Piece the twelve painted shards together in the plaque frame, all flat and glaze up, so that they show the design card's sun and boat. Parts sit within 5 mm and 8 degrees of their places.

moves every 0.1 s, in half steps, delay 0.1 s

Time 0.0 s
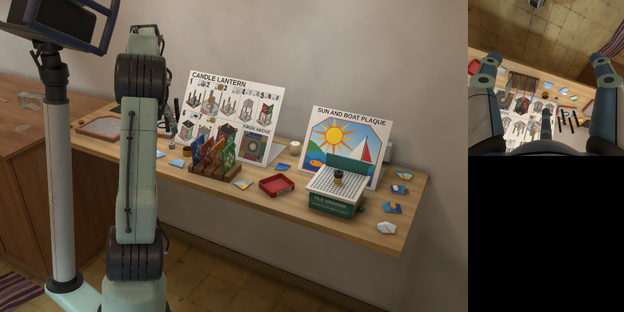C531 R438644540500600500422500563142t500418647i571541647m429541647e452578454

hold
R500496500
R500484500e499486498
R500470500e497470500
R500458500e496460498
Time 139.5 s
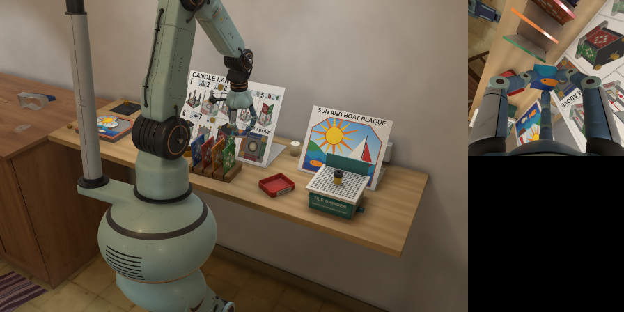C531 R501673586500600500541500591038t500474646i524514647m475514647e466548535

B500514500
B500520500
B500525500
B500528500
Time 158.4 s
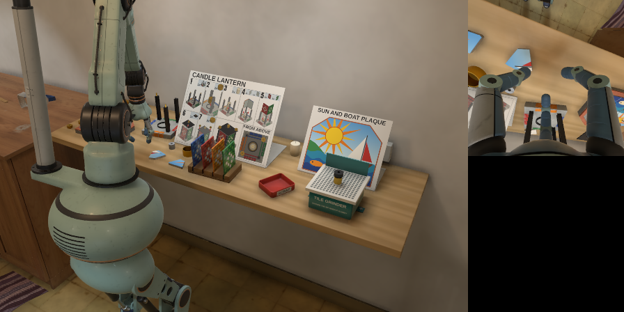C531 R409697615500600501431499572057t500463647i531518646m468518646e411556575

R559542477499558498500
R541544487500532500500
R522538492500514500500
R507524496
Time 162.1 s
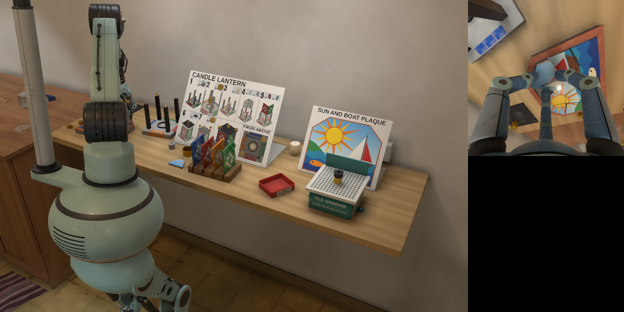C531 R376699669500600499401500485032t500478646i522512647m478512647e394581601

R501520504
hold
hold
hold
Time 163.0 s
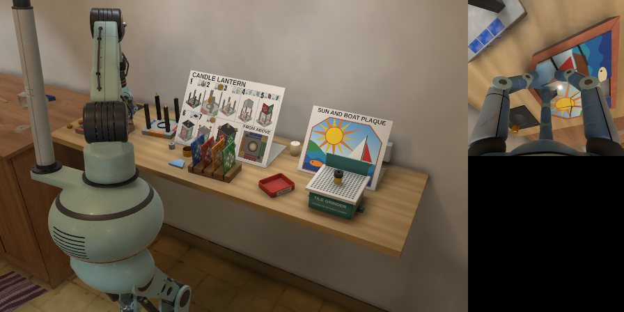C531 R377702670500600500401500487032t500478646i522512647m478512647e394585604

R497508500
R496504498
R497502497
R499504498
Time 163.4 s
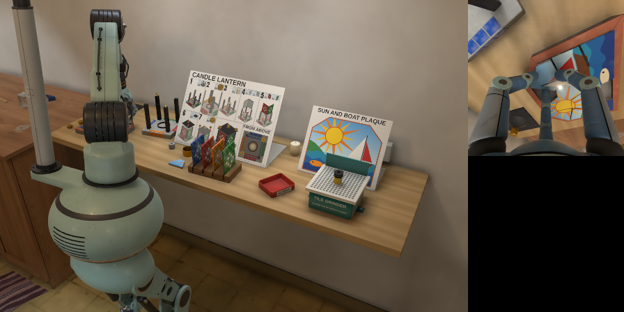C531 R376704670500600500401500487032t500478646i522512647m478512647e393586604

R502504499
hold
R502500499
hold
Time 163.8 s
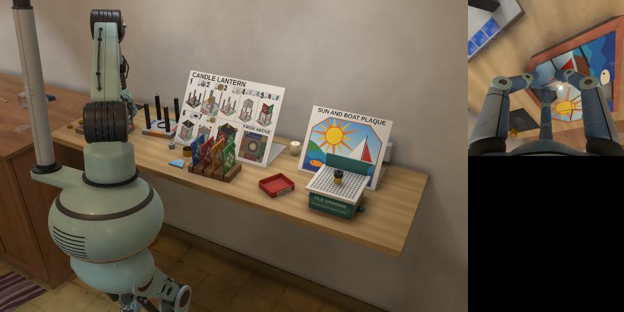C531 R376705670500600500401500487032t500478646i522512647m478512647e393586604

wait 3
Rt500506498i490495496m509495496
Rt500499499i497499498m503499498
Rt500491500i505503499m495503499
Rt500489500i507505500m493504500
Ri508505501m492505501
Rm495503500
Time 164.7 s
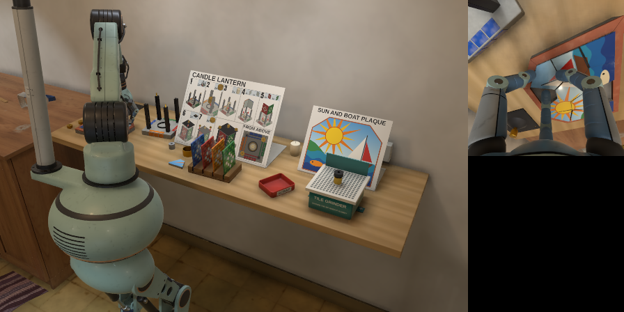C531 R376705670500600500401500487041t500470646i525514646m475514646e394586604

Ri502501500m498501500
hold
hold
R500498500
R500488500
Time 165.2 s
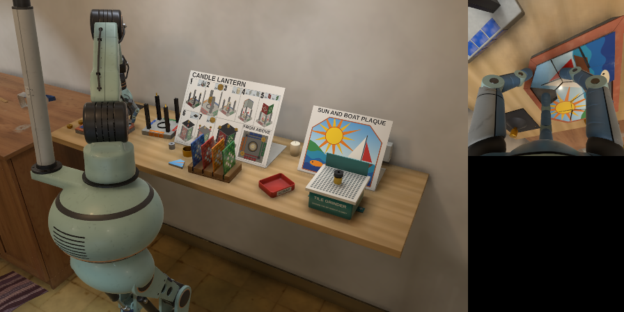C531 R376705670500600500401500487051t500467646i529517647m471517646e394586604

R502472499
R507452489500502500500
R512430474
R524420454500502500500
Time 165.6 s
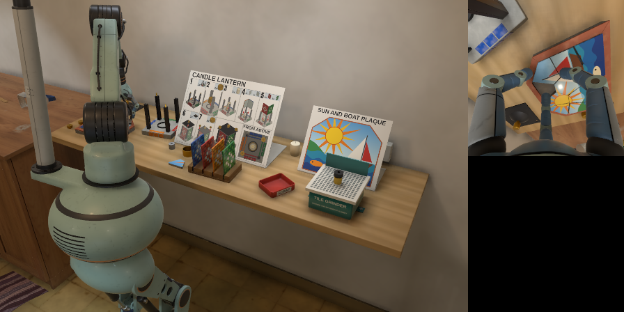C531 R377697668500600500401500487051t500467646i529517647m471517647e394582602

R539426431500504500500
R550444412500506500500
R556462405497506500500
R562476400497506500500
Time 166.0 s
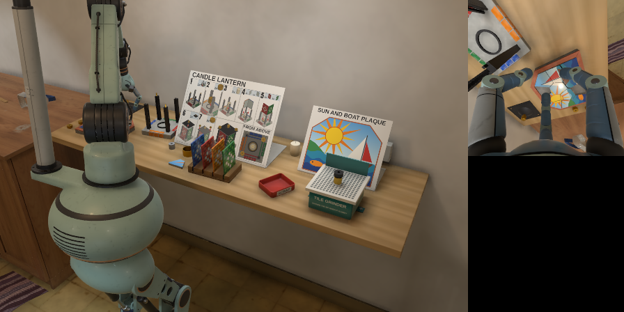C531 R386682652500600501400500491051t500467646i529517647m471517647e400566588

R565488400497506500500
R571496400499506498500
R573500406499508498500
R577500408497508500500
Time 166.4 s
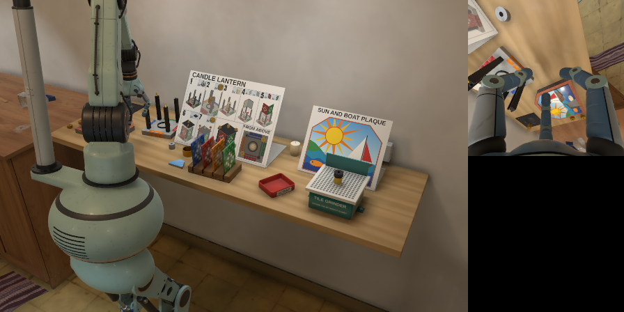C531 R400680631500600501400500495051t500467646i529517647m471517647e407554572

R584500410497506500500
R588504418499506498500
R590508424499506498500
R592518427499506498500
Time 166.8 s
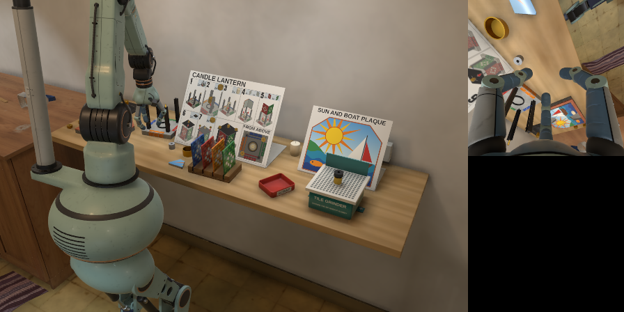C531 R418680612499600501400499500051t500467646i529517647m471517647e413548559

R595530433499506498500
R585546443497506497500
R576564453497506497500
R554572468
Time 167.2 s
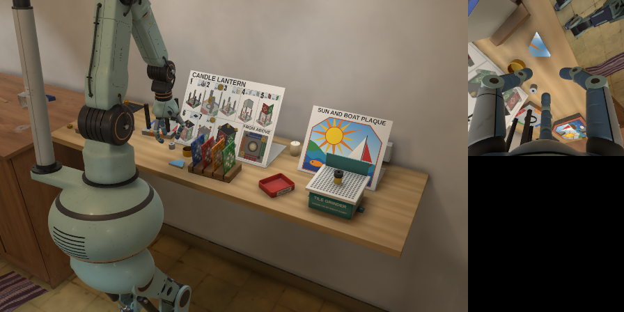C531 R437688597499600500400499505051t500467646i529517647m471517647e419548557

R533570480499502498500
R518560490
R507544496
R502526499
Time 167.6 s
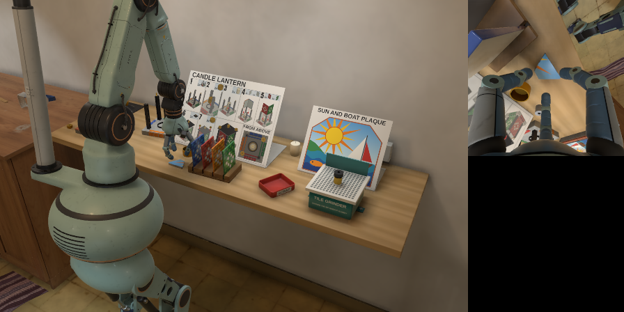C531 R443702593499600500400499506051t500467646i529517647m471517647e429555568

R500510500
hold
hold
hold
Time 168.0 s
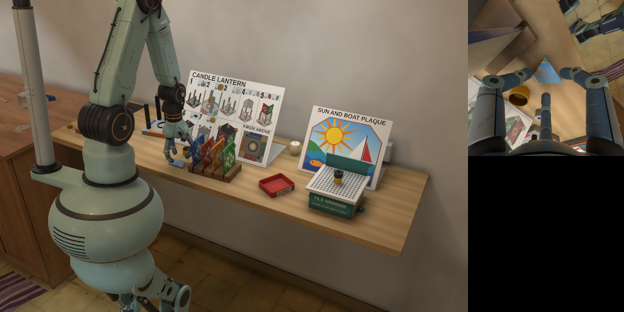C531 R443704593500600500400500506051t500467646i529517647m471517647e430557571

hold
R500504500
R501508502
R500514503
R500520500
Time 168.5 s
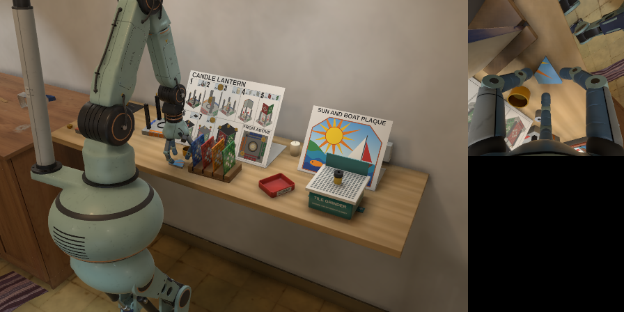C531 R444705594500600500400500506051t500467646i529517647m471517647e431558572

R500522500
R500518500
R500510500
hold
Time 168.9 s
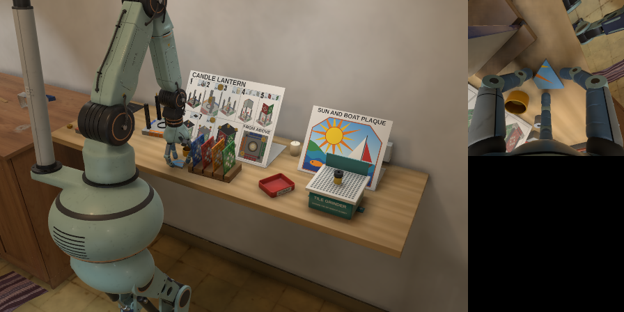C531 R443709594500600500400500506051t500467646i529517647m471517647e433561576

hold
hold
Rt500511500i490494500m510494500
hold
Rt500512500i489494500m511494500
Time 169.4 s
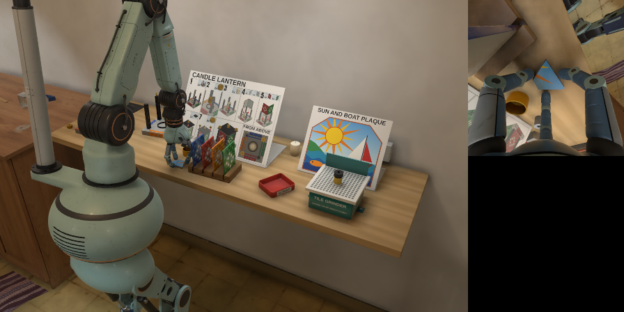C531 R443709594500600500400500506041t500472647i525514647m475514647e433561576

Rt500511500i490494500m510494500
Rt500502499i496498498m504498498
Rt500503497i493496496m506496496
hold
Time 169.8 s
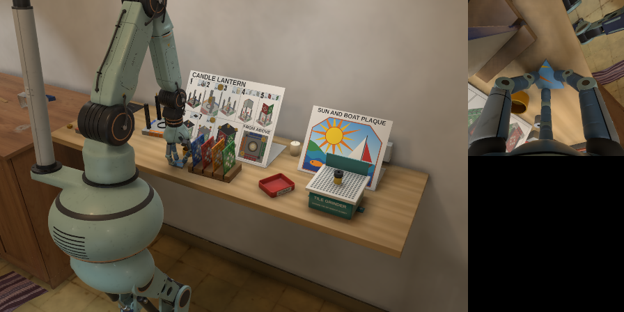C531 R443709594500600500400500506027t500479647i519511647m481511647e433561576

Rt500508498i489494496m511494496
Rt500509498i488494496m512494496
Rm513494496
Ri488493495
R500502500
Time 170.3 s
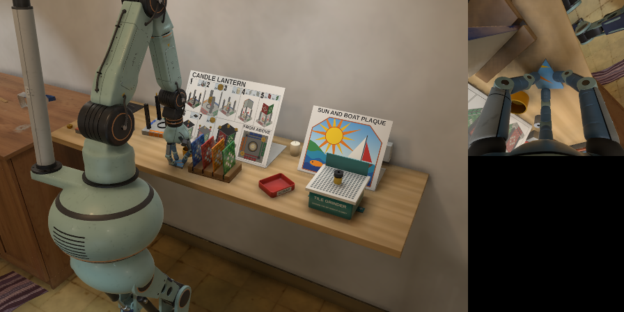C531 R443709594500600500400500506026t500480646i519511647m481511647e433561576

R500500500
R500498500
R500486500
R498466501
R485446510500506500500
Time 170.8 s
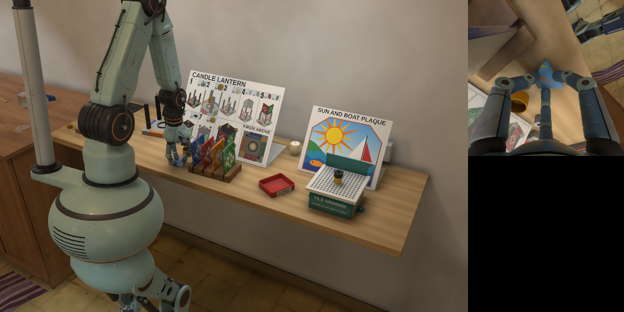C531 R443708594500600500400500506026t500480647i519510647m481510647e432560575

R462430526500516500500
R437432544500540500500
R418450557500570500500
R410470567500590503500
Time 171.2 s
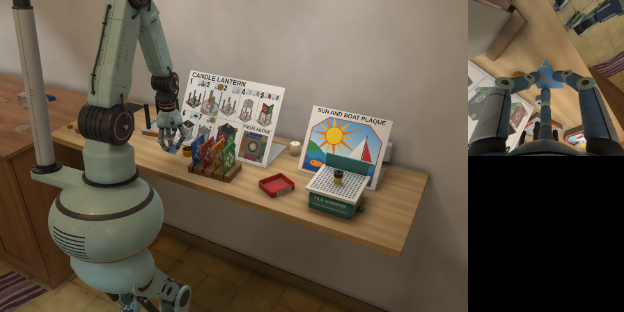C531 R436694599500600500402500521026t500480647i519510647m481510647e422552565

R408484571500598503500
R410492574501600502500
R414498575501602502500
R415500580501602504500
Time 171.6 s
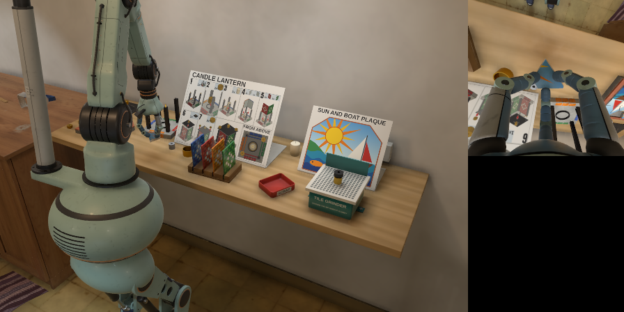C531 R417690614501600500439501579026t500480647i519510647m481510647e414552568

R420500582501600504500
R424500583501600502500
R425502588501602502500
R430502591501602502500
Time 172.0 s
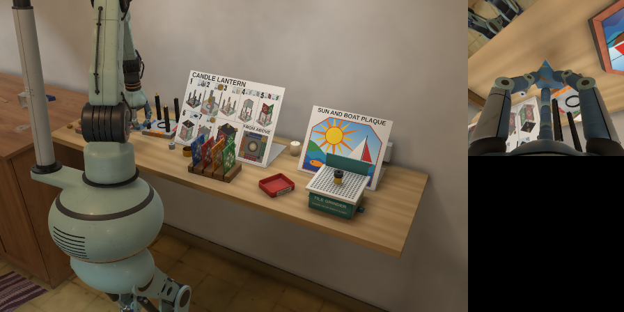C531 R400689632501600500511500599026t500480647i519510647m481510647e407558578

R434502593501600502500
R435504595501600502500
R438506595501600502500
R441512595501594502500
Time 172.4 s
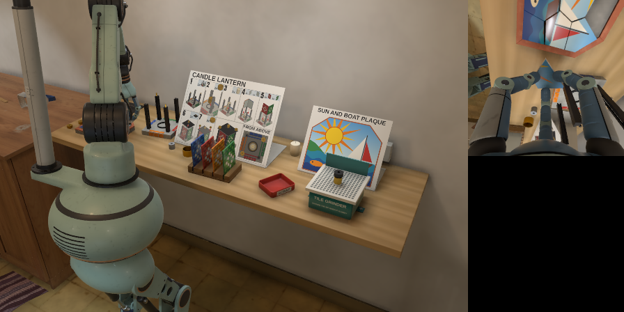C531 R385690652501600499577500564026t500480647i519510647m481510647e400568590

R442518597503586500500
R449528589503568500500
R460540571503538500500
R474542547503516500500
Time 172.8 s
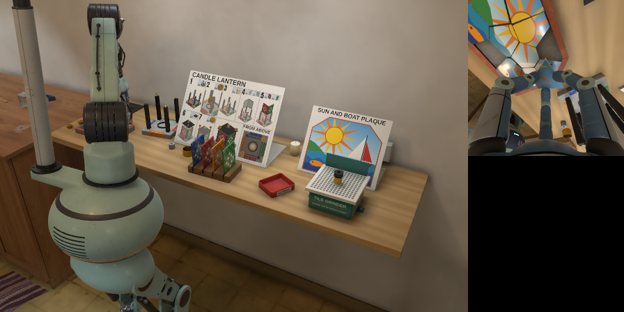C531 R373694673501600499600499507026t500480647i519510647m481510647e392583602

R488538523
R496528508501502502500
hold
R501504502501500502500
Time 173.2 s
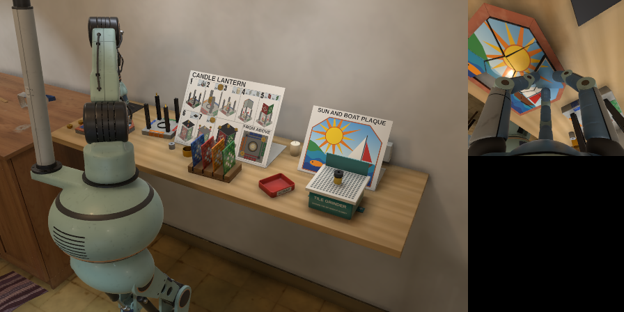C531 R369701679500600499600500499026t500480647i519510647m481510647e390593607

hold
hold
hold
R501502502500498500500
R501504504
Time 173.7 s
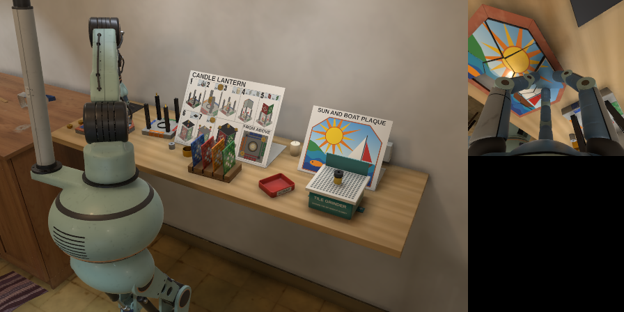C531 R370702679500600500600500499026t500480647i519510647m481510647e390593608

R500508503500498500500
R498508501
R499506498
R497504497
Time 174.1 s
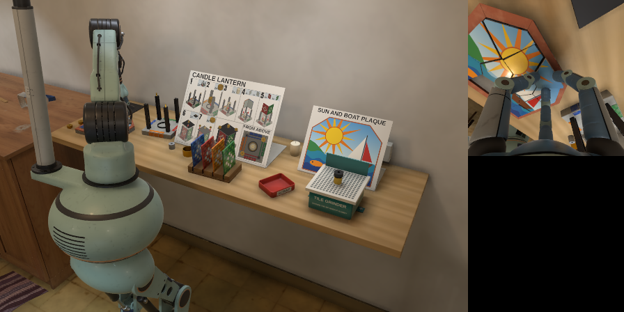C531 R370703680500600500600500501026t500480647i519510647m481510647e390594608

R497504497
R499504498
R502504499
R503504500
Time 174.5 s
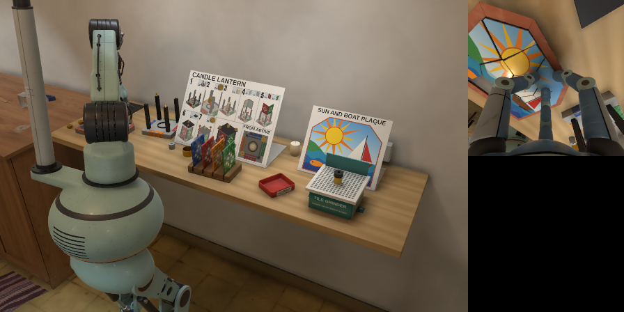C531 R369704679500600500600500501026t500480647i519510647m481510647e389595608

hold
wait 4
Rt500506497i490495495m510495495
Rt500496499i500501498m501501498
Rt500485500i511507499m490507499
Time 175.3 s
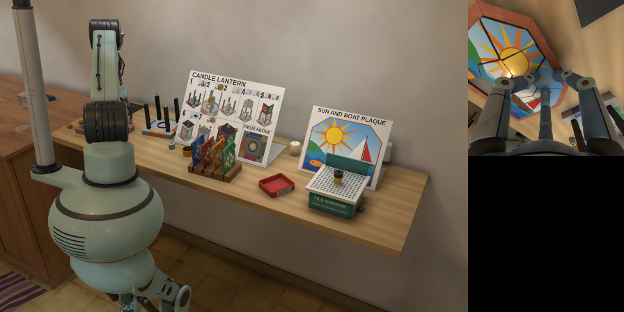C531 R369705679500600500600500501026t500480646i518510647m481510647e390595608

Rt500481501i515509500m486509500
Ri514508501m486508501
hold
Rm497502500
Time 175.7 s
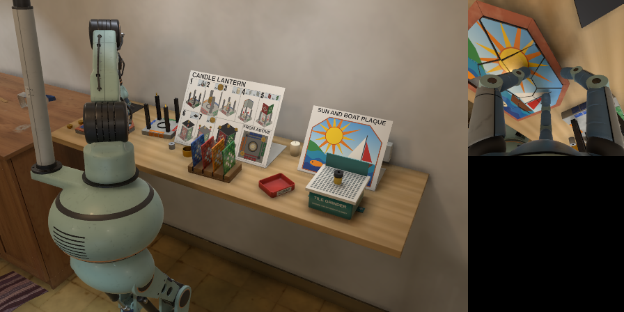C531 R370705679500600500600500501058t500462647i532518647m468518647e390595608

hold
R500498500
hold
R500488500
R500472500
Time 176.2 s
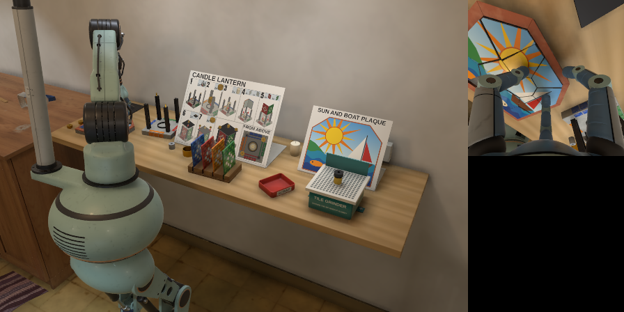C531 R370705679500600500600500501061t500461647i533519647m466519647e390595608

R517462512500490500500
R548464530500474500500
R573474548500452500500
R587490555500432500500
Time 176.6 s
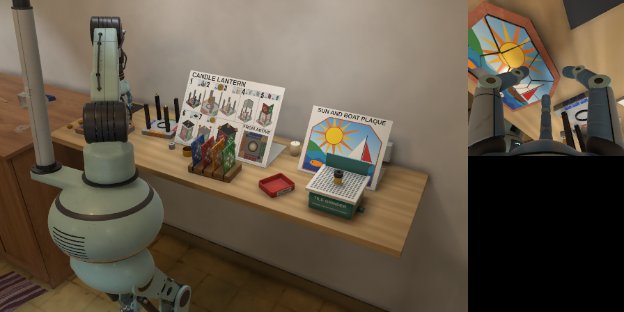C531 R374697682500600500599500510061t500461647i533519647m466519647e392593608

R595498562502420499500
R596500563502414499500
R597502555500424500500
R602504545500440500500
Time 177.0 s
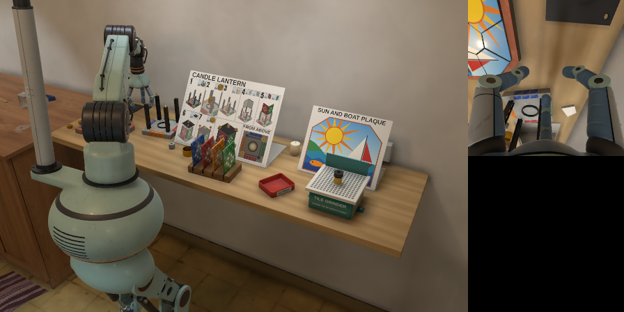C531 R394696695500600500578500562061t500461647i533519647m466519647e402603613

R609506529502460499500
R610510508502482499500
R607512485
R601514466
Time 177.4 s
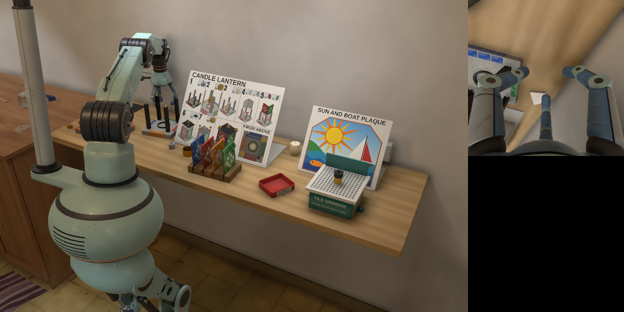C531 R418697701499600500556501583062t500461647i533519647m466519647e413613616

R586520460
R567528465
R540532480
R518532493
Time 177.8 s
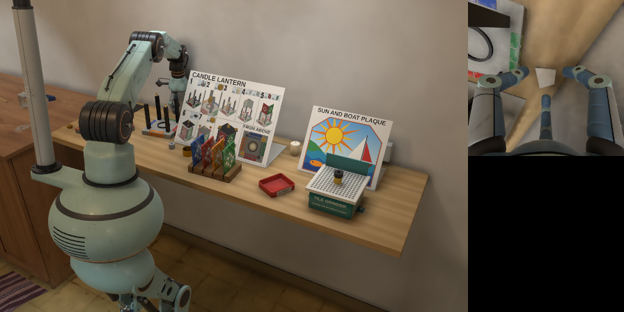C531 R436702693499600500556500583062t500461647i533519647m466519647e423607613

R503524500
R498512501
hold
hold
